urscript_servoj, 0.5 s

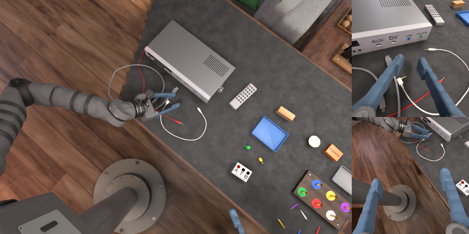R joints 15 58 23 134 -105 117 -51, 353 -258 333, 22 72 -66, 92 -38 -11, 124. L joints 46 44 -73 113 26 -55 -109, 602 90 59, 75 -38 -54, -45 -89 0, 30. Camera 427 -64 947, 14 11 -98, 65 -76 1
servoj([0.2652, 1.0040, 0.4014, 2.3314, -1.8324, 2.0352, -0.8833]) # right
rq_move(0) # right
servoj([0.7970, 0.7653, -1.2699, 1.9709, 0.4467, -0.9629, -1.8948]) # left
rq_move(193) # left

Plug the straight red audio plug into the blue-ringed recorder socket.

servoj([1.0665, 0.8504, -1.5725, 1.8974, 0.7199, -0.4525, -2.4155]) # left
